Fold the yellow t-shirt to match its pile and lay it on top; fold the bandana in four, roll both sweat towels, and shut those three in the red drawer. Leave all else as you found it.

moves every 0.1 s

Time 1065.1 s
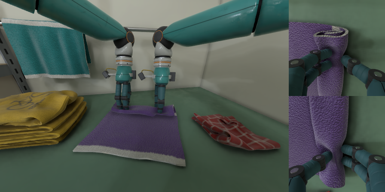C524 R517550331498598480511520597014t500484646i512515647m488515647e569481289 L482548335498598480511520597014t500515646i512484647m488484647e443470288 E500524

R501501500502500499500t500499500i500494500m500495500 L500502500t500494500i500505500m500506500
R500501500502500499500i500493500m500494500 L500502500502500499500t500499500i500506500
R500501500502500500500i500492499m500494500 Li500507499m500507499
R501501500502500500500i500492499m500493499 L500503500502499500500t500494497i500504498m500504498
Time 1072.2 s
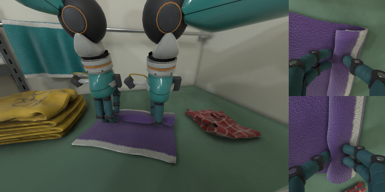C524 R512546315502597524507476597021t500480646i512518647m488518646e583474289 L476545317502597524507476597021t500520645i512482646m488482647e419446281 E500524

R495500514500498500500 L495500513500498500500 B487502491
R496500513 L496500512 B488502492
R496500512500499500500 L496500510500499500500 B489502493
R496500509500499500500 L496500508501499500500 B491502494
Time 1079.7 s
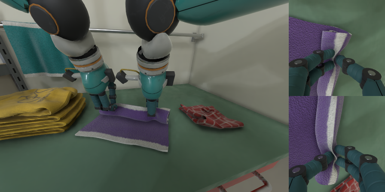C525 R508541319505587548509451587000t500487645i512504648m488504647e577470289 L473540323505588548509452587001t500507646i512489646m488489647e414444277 E500524

R499502490513500499500 L499502490513500499500
R499503490513500499500 L499502490513500499500e496512502
R499503490510500499500 L499503490511500498500e497512502
R499504490507500499500 L499504491508500498500
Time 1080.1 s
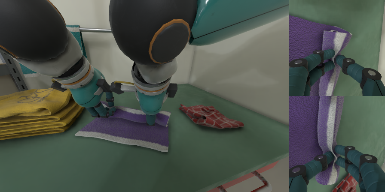C525 R508541315506577563508436577000t500487645i512504648m488504647e574472289 L473541319507577563508437577000t500507646i512489646m488490646e412448278 E500524

R500505491505500499500 L499505491506499499500
R499505491504500500500 L499506491504499500500
R499506491503500500500 L499505491503500500500
R499506492 L499506491i500508497
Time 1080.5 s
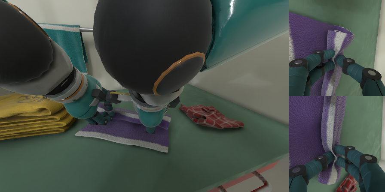C525 R508543311506573568508431572000t500487645i512504648m488504647e571475289 L472542315507573568507431572000t500507646i512489646m488490646e411453279 E500524

R499506492501500499500 L499506492501500500500
R499506492e494502501 L499506492
R500506491 L498507491
R500505492 L499506492
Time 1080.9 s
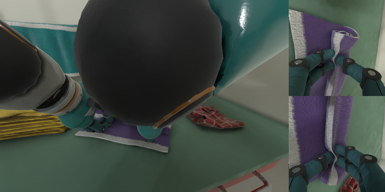C525 R507546307507572569507430571000t500487645i512504648m488504647e569477290 L472545311507572569507431572000t500507646i512489646m488490646e411456279 E500524

R500504495 L499503496
hold
R500501500
L500501500
R500501499m500492496 L500501499t500487494m500508497
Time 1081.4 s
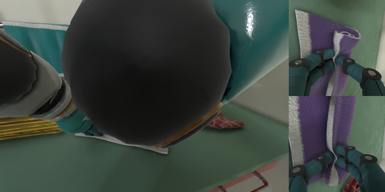C525 R507547306507572569507430572000t500487645i512505648m488504647e568478290 L472546310507572569507431572000t500507646i512489646m488490646e411457279 E500524

R500500496496500501500t500506497i500494496m500497497 L499500497496500500500t500493496i500505498m500504498
R500500494492500501500t500500499i500504498m500506499 L499499494492500501500t500503499i500499500m500498500
R500500496487500501500t500496501i500511499m500512500 L499498496488500502500t500510499i500495500m500494500
R500499498483500501500t500495501i500511499m500512500 L500499499484501503500t500511500i500494501m500493501
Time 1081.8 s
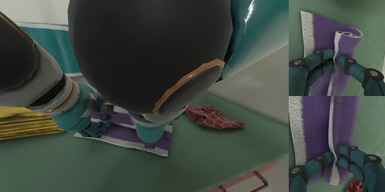C524 R507547304506579561508439579007t500486645i512510647m488510646e571477289 L471546308506579561508439579006t500511645i512488646m488488646e411453279 E500524

R500497500482500502500t500495501i500509499m500509500 L500497501482501502500
R500496501482500502500t500498500i500507499m500504500e513490498 L500496500481500502500t500503500m500498500
R500496501483500502500i500502500 L500495500482500502500i500499500
R500496501485500502500i500499501 L501495501485500502500
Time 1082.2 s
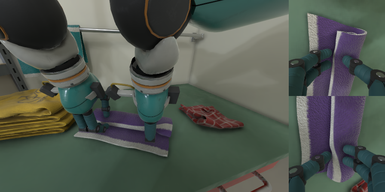C525 R507545304504593538510462592020t500482645i512519646m488517646e577473289 L471545307504593537510463592018t500518645i512483647m488483647e413443276 E500524

R500499500491500501500t500503499i500499500m500499500 L501499500491500501500
R500501500498500500500t500506498i500497499m500496499 L501501499498500500500
Rt500499500i500499500m500500501 L500502499
Rm500501501
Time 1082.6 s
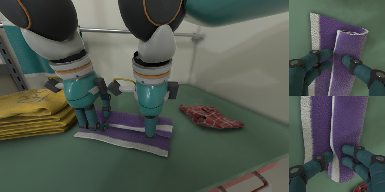C525 R507545303503595530510469595014t500485644i512517646m488516646e578474289 L472544307503595531510469595018t500518645i512483647m488483646e415441276 E500524

Rt500497501
hold
hold
R500500502 L500500502 B499501499
R500500505500499500500 L500500504500499500500 B496502497
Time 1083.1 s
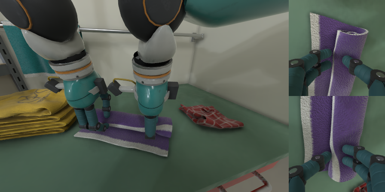C525 R507546304503595531510469595018t500482645i512518647m488517647e578474288 L472545308503595531510469595018t500518645i512483647m488483646e414441276 E500524

R500500507 L500500506 B493503496
R500500509500499500500i500499500 L500500507500499500500 B491505494
R500500511500498500500 L500500509500499500500 B489506493
R500500512 L500500510500498500500 B488506492
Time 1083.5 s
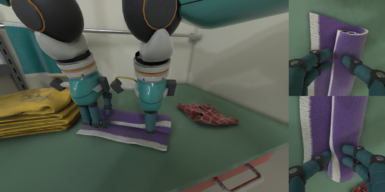C525 R507546308503595531508469595018t500482645i512517647m488517647e578474288 L472545311502595530508469595018t500518645i512483647m488483646e415442277 E500524

R500500512500499500500 L500500511 B488506492
R501500512500498500500 L501500510500499500500 B488506492
R500500511 L500500509500499500500 B489506493
R500500509501499500500 L500500508 B491505494
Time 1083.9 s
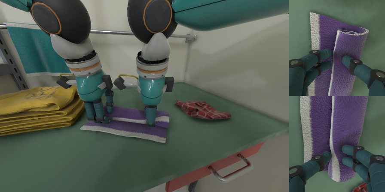C524 R507545313502595530506470595018t500482645i512517647m488517647e578474288 L472545315502595531506469595018t500518645i512483647m488483646e416443278 E500524

R500500507 L500500506500499500500 B493504495
R500501505 L500500504 B495502497
hold
R500500501
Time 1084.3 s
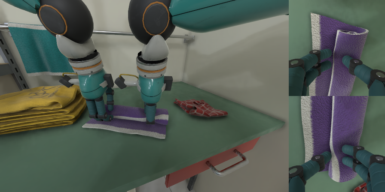C524 R507546315502595531505469595018t500482645i512517647m488517647e578474289 L472544317501595531505469595018t500518645i512483647m488483646e417443278 E500524

hold
L500501501
hold
hold
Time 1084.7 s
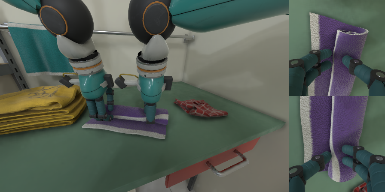C525 R507545315502595531505469595018t500482645i512517647m488517647e578474288 L472545317501595531505469595018t500518645i512483647m488483646e417443278 E500524

hold
hold
R500496499t500501500i500499500m500498500 L500496499t500499500i500502500m500501500
R500493498t500505499i500496499m500495499 L500492498t500495499i500504499m500504499
R499492496t500501500i500499500m500498500 L499492496t500499500i500502500m500501500
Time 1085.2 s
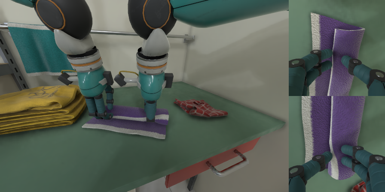C525 R507543315502595531505469595013t500485645i512515646m488514646e578473288 L472542316502595531505469595013t500516645i512485646m488485646e416442277 E500524

R499495493500501500500t500505499i500496499m500496499 L498495495500501500500t500495499i500504499m500504499
R499498492499502500500t500501500i500499500m500499500 L498497495t500499500i500501500m500501500
R498500492t500504499i500497499m500496499 L498499496499502500500t500496499i500503499m500503499
R497500491499501500500t500498501i500501501m500501501 L498500496t500501501i500499501m500499501
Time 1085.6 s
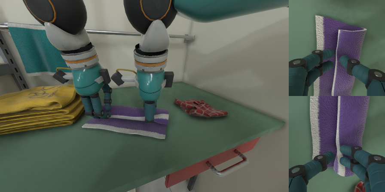C525 R506543311502595530507469595008t500487644i512513646m488512646e578472288 L471541314502595530507470595008t500513645i512488646m488487646e415441276 E500524

R498500490499502500500t500498501i500501501 L498501495499502500500m500499501
R498500490 L498500496t500502501
R498501491499502500500m500501500 L498500496499502500500
R498504494 L499503497
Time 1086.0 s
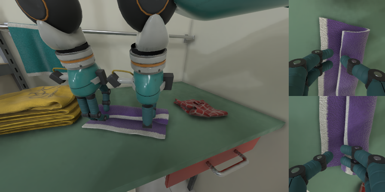C525 R505543307503596529510471595012t500485645i512514647m488513647e577473289 L470542313503596529510471595011t500515646i512486647m488486647e413440275 E500524

R499506496498501500500 L499506498498501500500
R500508498497501500500 L500509499
R500509500 L500509500498500500500
R500510500499500500500 L500509500
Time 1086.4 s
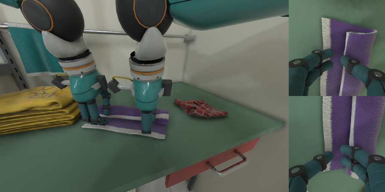C525 R505546306503596526511473596012t500485645i512514647m488514647e576475289 L470545312503597526510474596012t500515646i512486647m488486647e414442276 E500524

R500509500498500501500 L500509499499500501500
R500509500 L500510500498500501500
R500509501499500500500 L501509501
L500505500
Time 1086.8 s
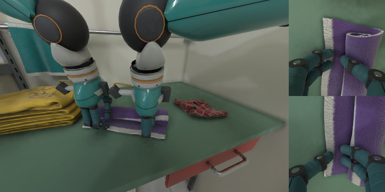C524 R505550306503597524511475596011t500486645i512514647m488514647e576478289 L470549312502597524511476596011t500515646i512486647m488486647e415445278 E500524

R500503500
L500502500i500499500
hold
R501502502499500500500t500492502i500504500m500504500 L500501501499500500500t500504500i500494500m500495500
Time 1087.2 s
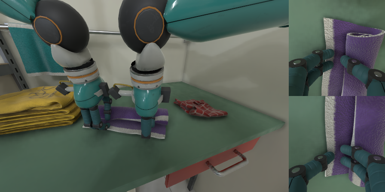C524 R505550306503597524511476596010t500487644i512514647m488514647e576478289 L470549312502597524511476596011t500515646i512487646m488487646e415446278 E500524

R501502506494500501500t500481502i500512500m500513500 L500501505494500501500t500514500i500484500m500485500
R502503511489500501500t500473501i500517500m500518500 L500502509490500501500t500519499i500478500m500479500
R502503511490500501500t500472500 L501502510491500501500t500518499i500479500m500479500
R501504509493500501500t500476500i500509500 L501502508494500501500t500514499i500482500m500483500
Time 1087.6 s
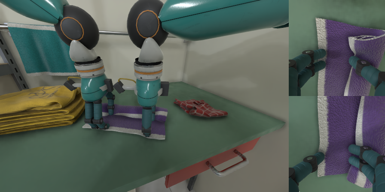C525 R505550310501599512511488599046t500467644i512529647m488530647e576478288 L470549315501599513511487599043t500531644i512471645m488471645e417447279 E500524

R501504506t500482500i500506500m500505500 L500502505496500501500m500487501
R502503503499500500500i500506500m500504500 Lt500500501i500499501m500499501
Rt500491501i500502500m500501500 L499502501t500493501i500508501m500507501e503499501
Rt500504501i500495499m500496499e499498500 Lt500488499i500512500m500511499
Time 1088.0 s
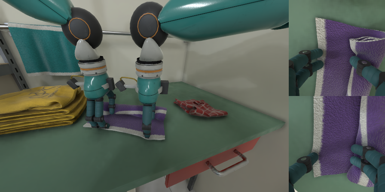C524 R505550311501600509511491599055t500459644i512532646m488531646e576479289 L471549316501599510511490599042t500529644i512470646m488470646e418448280 E500524

R501503500t500511500i500491499m500492499 Li500510499m500510499
Rt500513500i500490499m500491499 L500502501t500493499i500508499m500507499
Rt500511499i500492499m500493499 Lt500498500i500504500m500504500
Lt500500501i500502501
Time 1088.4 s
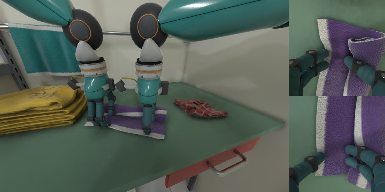C524 R505550311501600509511491599033t500472644i512522645m488522645e576478288 L471550316501599510511490599025t500521643i512479645m488479645e418448280 E500524

Rt500503500i500497500m500497500 Lt500502501i500500501m500500501
Rt500500501 Lt500502501
Rt500499501i500500501m500500501 Lt500502501m500499501
Rt500498501 Li500499501
R501501500 L499500499
R500497496t500499501i500501500m500501500 L499496495t500502501i500498501m500498501
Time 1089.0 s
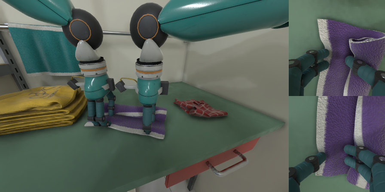C524 R506550311501600509511491599031t500473644i512520646m488521646e576478288 L470549316501599510511490599027t500523644i512479646m488479646e418448280 E500524

R500492492i500504501m500504501 L499491493t500503501i500496501m500496501
R500487493t500500501i500505501m500505501 L499486494t500503501i500496501m500496501
R500484497t500501501 L500484497i500497500m500497500
R499484499 L500484498m500498500
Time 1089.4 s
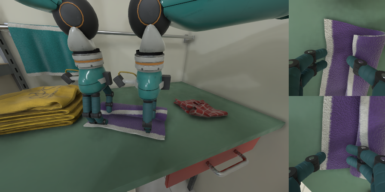C524 R505545309501600510511490599035t500472645i512525647m488525647e577475288 L470544314501599511511489599034t500526645i512475647m488475647e416444278 E500524

R500485500 L500484500t500501500
R500486501498500500500i500501500 L500485503498500500500
R500487505497500500500 L500488505497500500500
R501492511497500500500 L501493509497500500500e505499502
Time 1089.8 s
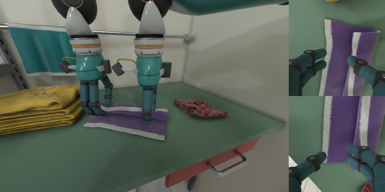C524 R505539309501600508511492599036t500473646i512526647m488526647e577472289 L470537314501600508511492599036t500527646i512474647m488474646e415442277 E500524

R502497515497500500500 L502497513497500500500
R502499516497500500500 L502499516497500501500
R502498517498500500500 L502498517497500501500
R502498516498500500500 L502499516
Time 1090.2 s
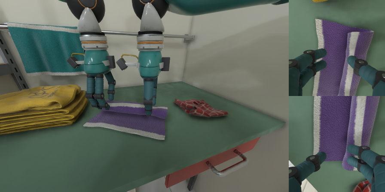C525 R506537316501600503511497599036t500473646i512526647m488526647e576472289 L471536321500600504511496599036t500527646i512474647m488474646e418444279 E500524

R502499516498500501500 L502500515498500500500
R502500517497500501500 L502500515496500500500
R502501517496500500500 L502501516496500501500
R501501517495500500500 L502502517495500501500
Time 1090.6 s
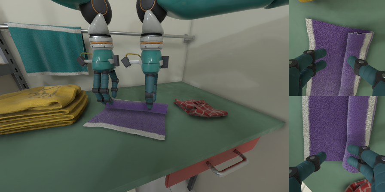C525 R507537323500600499511501599036t500473646i512526647m488526647e573473289 L472536328500600499511501599036t500527646i512474647m488474646e422448282 E500524

R501502517495500501500 L502503517494500501500
R502504517494500501500 L502505517494500501500
R502505515494500501500 L502506514494500501500e520514507
R501504508496500500500e489500501 L501504508e513508504
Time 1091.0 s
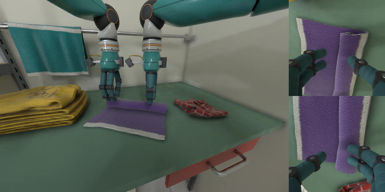C525 R508538330499599489511511599036t500473646i512526647m488526647e566475290 L473537334499599489511511599036t500527646i512474647m488474646e430455285 E500524

R500501502 Le504502501
hold
hold
hold
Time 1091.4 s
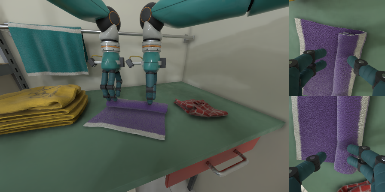C524 R508539331499599488511512599036t500473646i512526647m488526647e565474290 L473537335498599489511512599036t500527646i512474647m488474646e431456286 E500524

hold
hold
R500500501 L500500500
hold
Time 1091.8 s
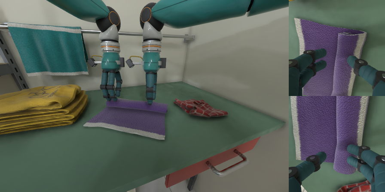C524 R508539331499599488511512599036t500473646i512526647m488526647e565474290 L473537335498599489511511599036t500527646i512474647m488474646e431456286 E500524

hold
hold
R500499500503500500500 L500499501502500499500
R501497501505500500500 L500497503505500499500
R501500505506500499500 L501499507506500499500
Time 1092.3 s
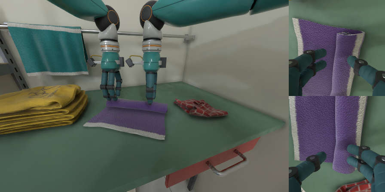C525 R508538331499600492511508599036t500473646i512526647m488526647e567474290 L473537336499600492511508599036t500527646i512474647m488474646e430454285 E500524

R501504509506500499500 L502504510506500499500
R501506512 L501506513
R501505514 L501505514
R501504514498500501500 L502504514498500501500
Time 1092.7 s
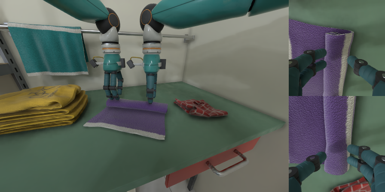C525 R508540336500600497511503599036t500473646i512526647m488526647e565474290 L473539341500600497511503599036t500527646i512474647m488474646e432457286 E500524

R502504513496500501500 L502505513496500501500
R501506511494500501500 L501508510493500501500
R500509508492500501500 L500511506491500501500
R500510504492500500500 L500511503492500501500
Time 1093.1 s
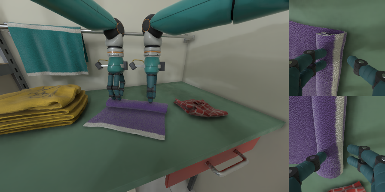C525 R509543341498599488511512599036t500473646i512526647m488526647e556477289 L474542346499599487511513599036t500527646i512474647m488474646e443467288 E500524

R500509502494500500500 L500509502494500501500
R500507501495500501500 L500508501494500501500
R500508500496500501500 L500509498495500501500e541530492
R499512500497500500500 L500508497497500501500e527520494
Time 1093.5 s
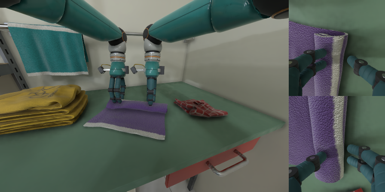C525 R509547341497598479511521597036t500473646i512526647m488526647e545480287 L474546346498598478511522597036t500527646i512474646m488474646e457479286 E500524

R500512499498500500500e471506492 Le509507497
Re482504495
hold
Re498500499
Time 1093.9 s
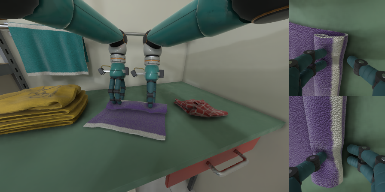C524 R509549341497597477510523597035t500473645i512526647m488526647e539482286 L474546345498597478511523597035t500527646i512474646m488474646e460480286 E500524

Re492501497
Re489500497
Re489500497 Lm500500501
Re489500497
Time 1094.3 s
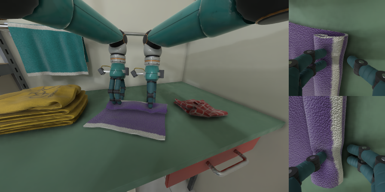C524 R509549341497597478511523597035t500473645i512526647m488526647e540482286 L474546345497597478511523597036t500527646i512474646m488474647e460480286 E500524

L500501501i500500501e494497502
Rt500501500e500500500 L500503501502500500500e479489505
L500505500503500499500e470484506
Re498500499 L500505499504500499500i500501500m500501500e474486504
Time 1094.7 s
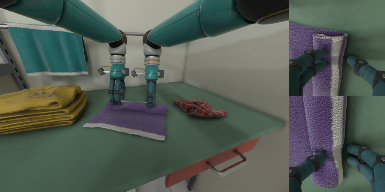C524 R509549341497597478511522597035t500474645i512526647m488526647e541481286 L474547345498598480511520597036t500527646i512474647m488474647e452476287 E500524

L500507498m500501499
hold
L501506500501500499500
Rt500499500
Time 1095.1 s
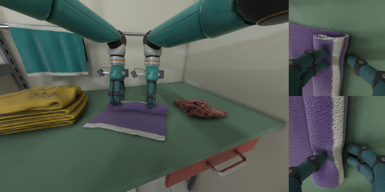C524 R509550340497597478511523597035t500474645i512526647m488526647e540482286 L474548345498598482511518598035t500527646i512475646m488475646e448474288 E500524

hold
Lm500500501
R500500501500500500500t500504501i500495500m500494500 L500504500500500500500t500495500i500505500m500504501
R500500500499500500500 L500504499
R499500499t500505500i500495500m500494500 L500504498499500500500t500495500m500504500
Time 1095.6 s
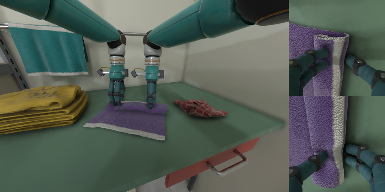C524 R509550340497597477511523597029t500476646i512523647m488522647e539482286 L473548344498598482511519598030t500524646i512477646m488477646e448474288 E500524

R498500499499499500500t500506500i500495500m500494500 L500504499499500500500t500495500i500504500m500505500
Rt500506500i500495500m500494500 L501504499499500500500t500495500i500504500m500505500
R499500499t500506500i500495500m500494500 L500504499t500495500i500504500
Rt500507500i500495500m500494500 L500504498499500500500t500495500m500505500
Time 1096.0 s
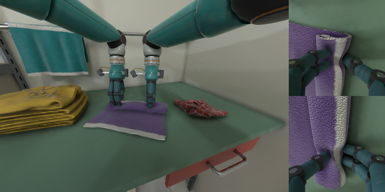C524 R509549339497597476510524596018t500482646i512518647m488515647e539482286 L474548344498598480511520597020t500518645i512480646m488481646e448474288 E500524

R500501499t500507500i500494500m500494500 L501503498t500495500i500504501
R500500499501500499500t500507499i500494499m500494499 L500503499t500495500m500504500
R500501500t500501499i500493499m500493499 Lt500495500i500504501m500504500
R500502501501500500500i500493499m500493499 Lt500495500i500505500m500505500
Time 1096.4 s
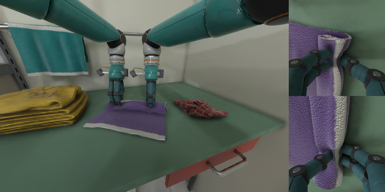C524 R509549339498597477510524597011t500485647i512514647m488511647e544482287 L473547343498598479511521597013t500513646i512483647m488483647e448474288 E500524

Rt500501499i500493499m500493499 L501503501t500494500i500506500m500505500
R500501501501500500500i500493499m500493499 Lt500493499i500502499m500506499
Ri500493499m500492499 Lt500496498i500503499m500503499
Ri500493499m500492499 L500504501t500492496i500508497m500507497
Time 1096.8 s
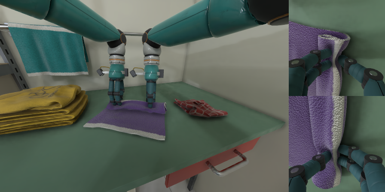C524 R509549339498597478510522597009t500482647i512510648m488507648e545481287 L473547343498598479511521597010t500510647i512483647m488483647e448474288 E500524

Rt500503499i500492499m500495498 Lt500489495i500511497m500510497
Ri500492499m500497498 Lt500487494i500512496m500512496
Rt500505498i500496498m500494497
Rt500510496i500494496m500491496
Rt500514495i500491495m500488495 Lt500489495
